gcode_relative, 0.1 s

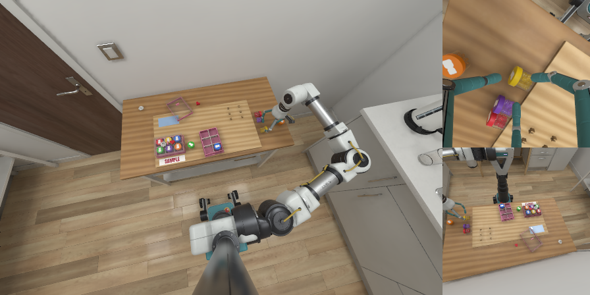R 542 -403 68, 7 11 -99, 2 99 11, 57, tips 0 -35 199, 30 18 200, -30 18 200. Base. Camera 146 -22 896, 35 -7 -93, -21 -98 0

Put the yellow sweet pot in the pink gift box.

G91 G1 X-0.1 Y0.8 Z-10.0 A0.5 B0.5 C0.3 S57.7
